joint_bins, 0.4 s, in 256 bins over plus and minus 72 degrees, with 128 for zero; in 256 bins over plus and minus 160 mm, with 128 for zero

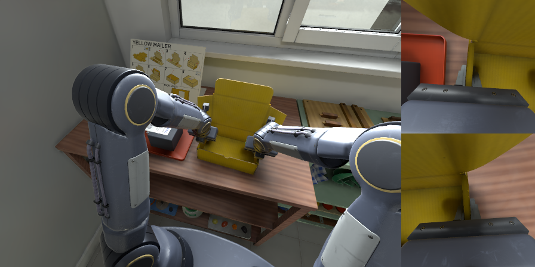R joints -39 37 -20 105 -38 27 53, 518 -66 20, 44 -1 -90, -1 -100 1, 9. L joints -33 31 -29 110 -25 20 27, 522 159 20, 45 0 -89, -1 -100 0, 9. Torso joints 384. Base. Head 18 48. Camera 46 24 596, 64 21 -74, 32 -95 0

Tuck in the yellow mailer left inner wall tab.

128 126 129 128 129 131 127 114 128 126 129 128 128 130 127 108 128 128 128 128 128 128
